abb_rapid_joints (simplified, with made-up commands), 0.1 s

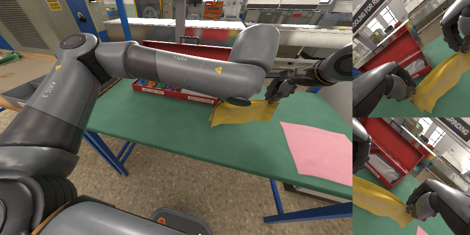R joints 68 92 -47 108 -93 67 -148, 552 -234 154, 6 2 -100, 99 11 6, 0, tips 17 41 123, 24 56 123, 6 51 125, -14 43 56. L joints 101 42 -73 117 68 -97 104, 513 -62 155, 6 0 -100, -99 -15 -6, 0, tips 17 -45 122, 24 -58 123, 6 -50 124, -14 -43 57. Torso joints 461. Base. Head 14 46. Camera 128 20 417, 68 17 -72, 25 -97 0
T_ROB_R: MoveAbsJ [67.9,92.4,-47.3,108.4,-93.3,66.9,-148.2], v10, fine, tool0;
T_ROB_R: g_MoveTo 0.0;
T_ROB_R: Set_thumb [17.5,41.3,122.6];
T_ROB_R: Set_index [24.3,56.1,123.4];
T_ROB_R: Set_middle [5.6,51.1,125.0];
T_ROB_R: Set_ring [-13.5,42.6,56.2];
T_ROB_L: MoveAbsJ [100.7,42.1,-72.9,117.5,68.0,-96.6,103.6], v10, fine, tool0;
T_ROB_L: g_MoveTo 0.0;
T_ROB_L: Set_thumb [16.8,-45.0,122.5];
T_ROB_L: Set_index [24.5,-57.7,123.5];
T_ROB_L: Set_middle [5.6,-49.8,123.5];
T_ROB_L: Set_ring [-13.6,-43.2,56.6];
Set_torso [461.1];
Set_base [0.0,0.0,0.0];
Set_head [14.3,45.7];

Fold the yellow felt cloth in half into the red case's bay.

T_ROB_R: MoveAbsJ [72.2,87.6,-47.6,107.5,-95.3,73.7,-144.0], v200, fine, tool0;
T_ROB_R: Set_thumb [22.6,75.6,103.2];
T_ROB_R: Set_index [23.4,40.2,116.4];
T_ROB_R: Set_middle [5.6,31.7,113.0];
T_ROB_R: Set_ring [-13.3,41.9,56.9];
T_ROB_L: MoveAbsJ [99.5,47.0,-70.8,118.7,70.1,-94.6,98.3], v200, fine, tool0;
T_ROB_L: Set_thumb [23.1,-78.6,102.6];
T_ROB_L: Set_index [23.6,-41.4,116.6];
T_ROB_L: Set_middle [5.6,-34.3,113.5];
T_ROB_L: Set_ring [-13.5,-43.2,56.6];
Set_torso [459.9];
